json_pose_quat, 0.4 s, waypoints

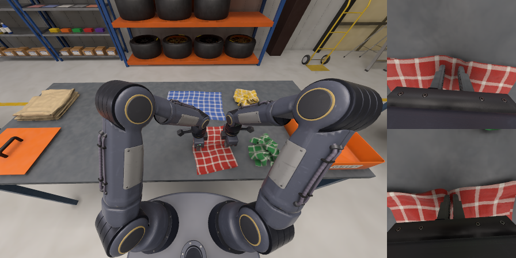R 422 -184 834, 0 -1 -100, -100 -6 0, 6. L 412 -24 834, 0 0 -100, 100 6 0, 26. Base. Head 0 52. Camera 47 0 1459, 61 0 -79, 0 -100 0
{"right": {"position": [0.422, -0.184, 0.834], "rotation": [0.002, 0.728, -0.686, 0.003], "gripper": 0.006}, "left": {"position": [0.412, -0.024, 0.834], "rotation": [0.001, 0.686, 0.728, -0.001], "gripper": 0.026}, "base": [0.000, 0.000, 0.000], "head": [0.000, 0.909]}

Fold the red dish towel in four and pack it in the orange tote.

{"right": {"position": [0.422, -0.185, 0.831], "gripper": 0.007}, "left": {"position": [0.412, -0.024, 0.832], "rotation": [0.000, 0.686, 0.728, -0.001], "gripper": 0.037}}
